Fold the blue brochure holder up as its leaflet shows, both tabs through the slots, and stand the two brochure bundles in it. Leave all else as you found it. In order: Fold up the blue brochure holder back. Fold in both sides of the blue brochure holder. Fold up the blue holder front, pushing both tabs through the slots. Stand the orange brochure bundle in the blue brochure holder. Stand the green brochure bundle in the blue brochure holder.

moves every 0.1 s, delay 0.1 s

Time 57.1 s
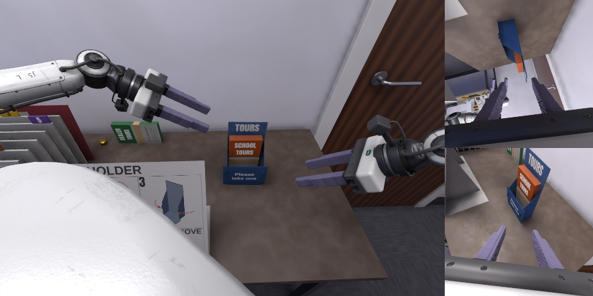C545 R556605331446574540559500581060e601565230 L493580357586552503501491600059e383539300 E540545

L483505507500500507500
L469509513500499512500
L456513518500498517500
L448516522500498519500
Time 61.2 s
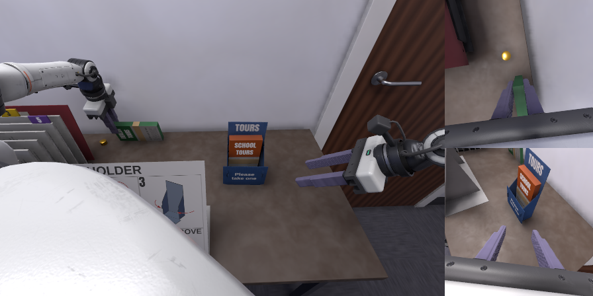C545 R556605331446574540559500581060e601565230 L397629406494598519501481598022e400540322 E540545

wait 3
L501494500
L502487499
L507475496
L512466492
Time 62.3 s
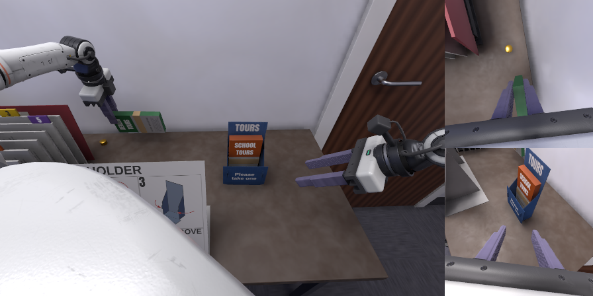C545 R556605331446574540559500581060e602565230 L405612401493598519501481598021e393536315 E540545

L537468485503503499500e492501490
L545464491508507500500e493501491
L551463500513512500500e495500494
L555464507516517498500e497499497
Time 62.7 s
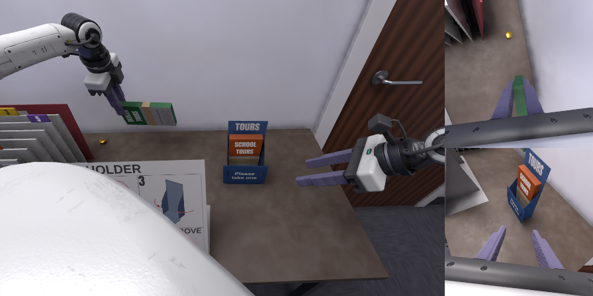C545 R556604331446574540559500581060e602564230 L420597395493596526506474596021e390535311 E540545

L557466511518519497500e498500499
L558468513519520497500e500500501
L559468511519522497500e501501502
L560468508519523497500
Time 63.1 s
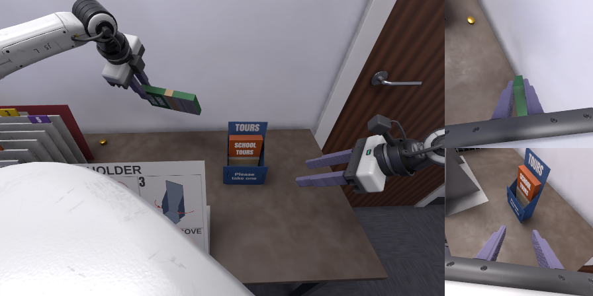C545 R556605331446574540559500581060e602565230 L445583399505586551529450581021e390535310 E540545

L561467504519523496500
L562467501519524496500
L561467496520524497500
L560467491520524497500
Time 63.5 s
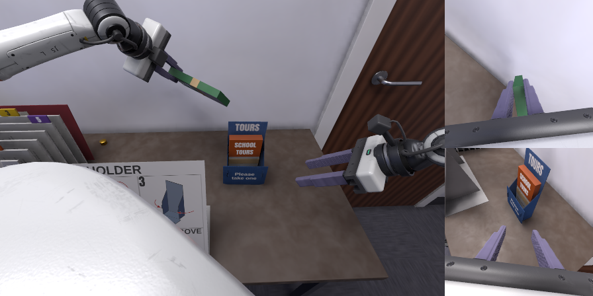C545 R556605331446574540559500581060e602565230 L471569401529568567550429550021e391535312 E540545

L558468485520524497500
L557469481520524497500
L554469477520524497500
L551470472520524497500
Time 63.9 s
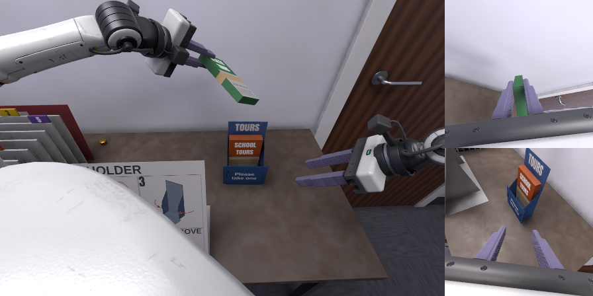C545 R556605331446574540559500581060e602565230 L497555395556545569558419506021e392535314 E540545

L547473468520524497500
L544475465521523496500
L539477462522522496500
L534481459522522497500
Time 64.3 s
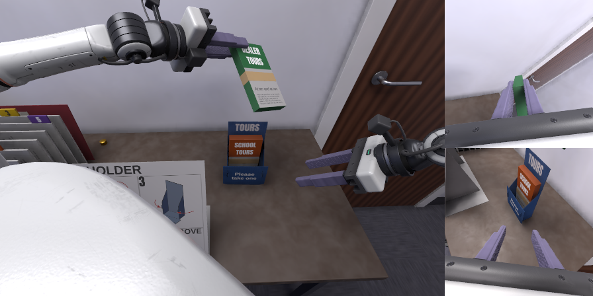C545 R556605331446574540559500581060e602565230 L517543382580522555549422461021e394535316 E540545

L529484457522522496500
L524488456523521495500
L517494457524520495500
L510500459524518495500
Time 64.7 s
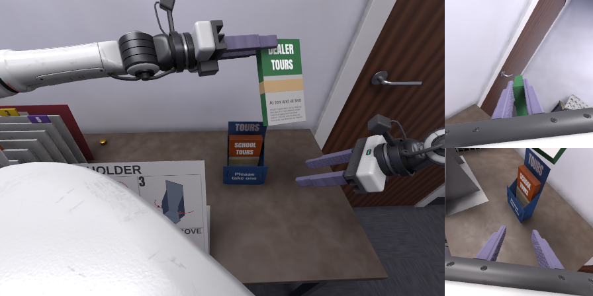C545 R556605331446574540559500581060e602565230 L530536363595502531526440424021e395536317 E540545

L500510464525517495500
L491522469526515496500
L480538481524511498500
L473547494521506501500
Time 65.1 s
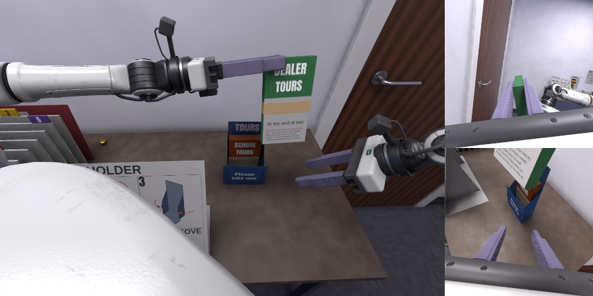C545 R556605331446574540559500581060e601565230 L531540347599489504501473404021e395536317 E540545

L471547503515502503500
L474540507510499504500
L481528506506498503500
L489516505503498502500
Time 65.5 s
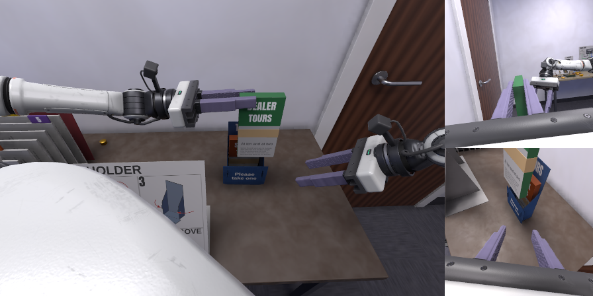C545 R556605331446574540559500581060e602565230 L519560347600492497497497400021e392536314 E540545

L495507502
hold
hold
hold
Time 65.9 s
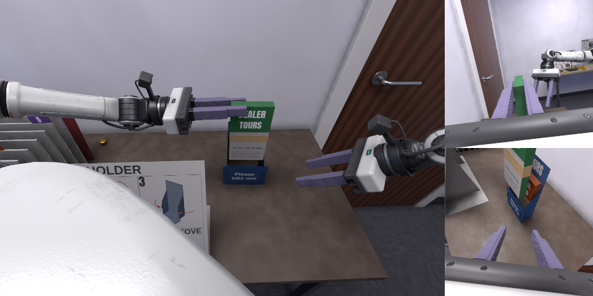C545 R556605331446574540559500581060e602565230 L516564348600494499499500400021e391535313 E540545

L500501502
L500503505
L501508508
L501512510501501499500
L500518508
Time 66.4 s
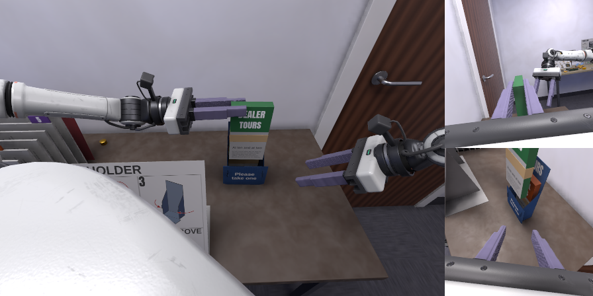C545 R556605331446574540559500581060e602565230 L516566350600494499499500400021e393536314 E540545

L500522505
L500524502501499500500
L500526501502499500500
L500527498503500500500
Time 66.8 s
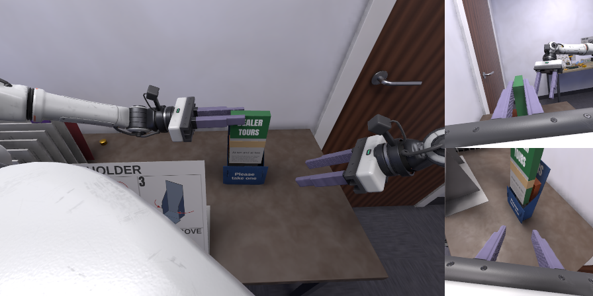C545 R556605331446574540559500581060e602565230 L516575353600493498498501400021e396539318 E540545

L500528496504500500500
L500527495504500500500
L500526496503500500500e511508509
L500523497502500500500e511506509
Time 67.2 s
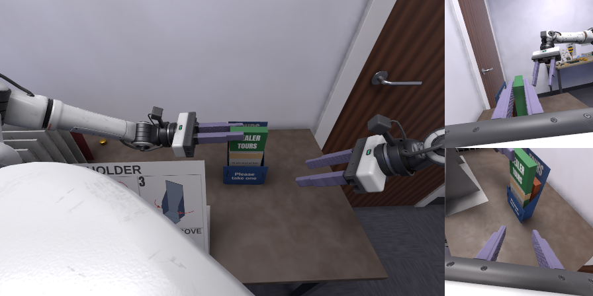C545 R556605331446574540559500581060e602565230 L516587352600493498499507400021e400544322 E540545

L501519499502500500500
L501517500
L500515500
L499512500
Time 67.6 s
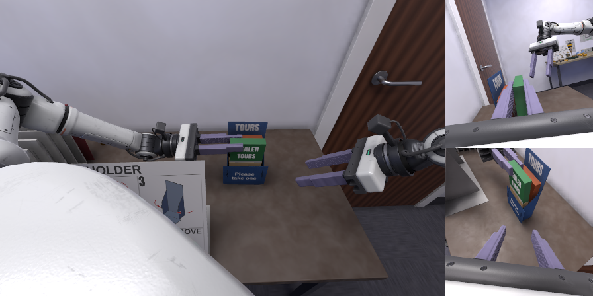C545 R556605331446574540559500581060e602565230 L517596351600494498498509400021e405547325 E540545

L500509500
L500506500
L500503500
hold
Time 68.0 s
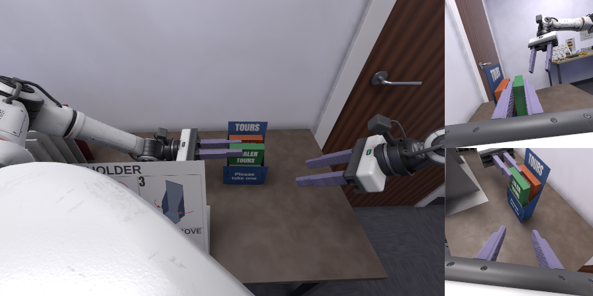C545 R556605331446574540559500581060e602565230 L516601351600494498499509400021e407549326 E540545

hold
L500502500500500500510
L500502500500500500504
hold
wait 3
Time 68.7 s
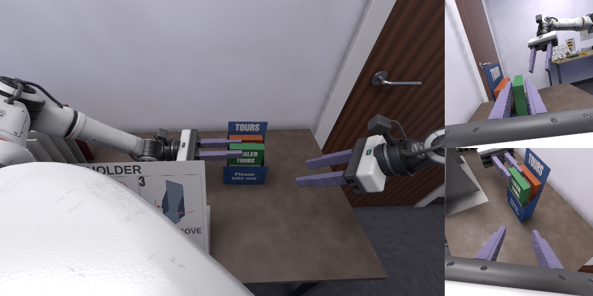C545 R556605331446574540559500581060e602565230 L516601351600494498499509400031e407549326 E540545

hold
hold
L498500500
L494501500
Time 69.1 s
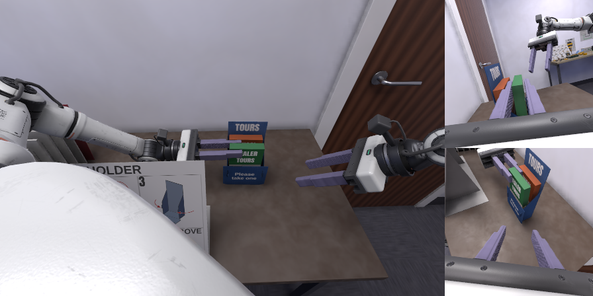C545 R556605331446574540559500581060e602565230 L516601351600493498499509400025e407549326 E540545

L486501500
L479501500
L471499500
L464496501
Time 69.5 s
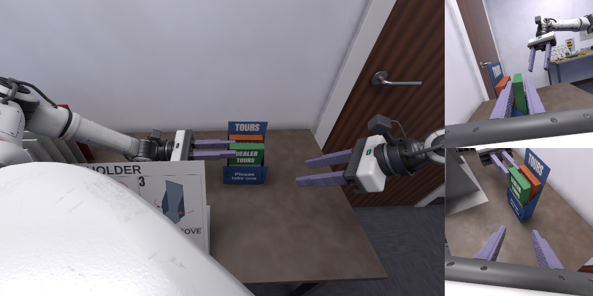C545 R556605331446574540559500581060e602565230 L511602351600493498499509400025e405548325 E540545

L463488501500501500534
L469478501
L479474500
L488478499
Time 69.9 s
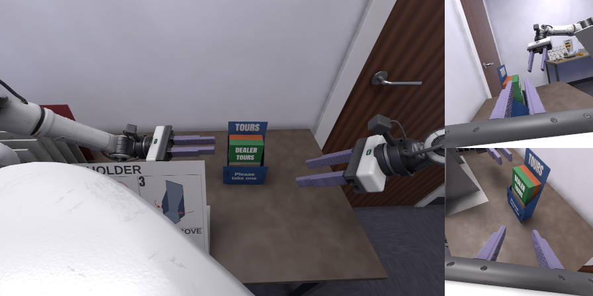C545 R556605331446574540559500581060e602565230 L496597352600494498498509400025e397542319 E540545

L495487500
L499495501
hold
hold
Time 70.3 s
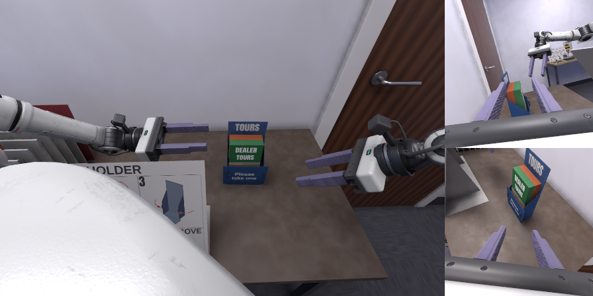C545 R556605331446574540559500581060e602565230 L493590352600494497498509400059e393538315 E540545

hold
hold
hold
hold
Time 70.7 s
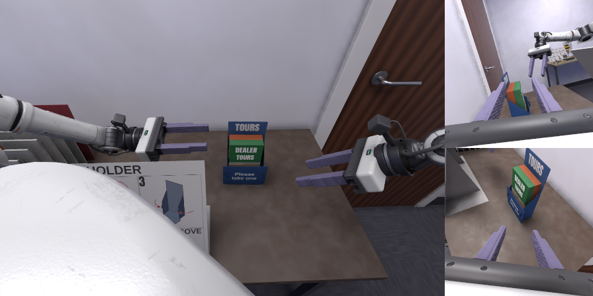C545 R556605331446574540559500581060e602565230 L493590352600493497498509400059e394538315 E540545

hold
hold
hold
hold
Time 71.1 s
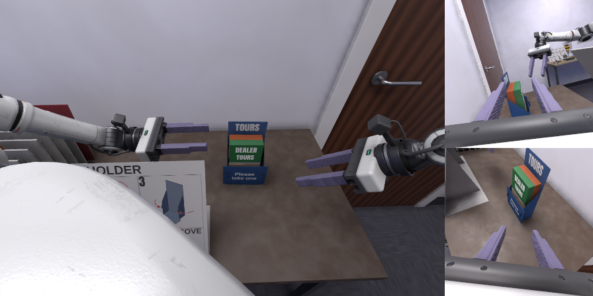C545 R556605331446574540559500581060e602565230 L493590352600493497498509400059e394538315 E540545

done
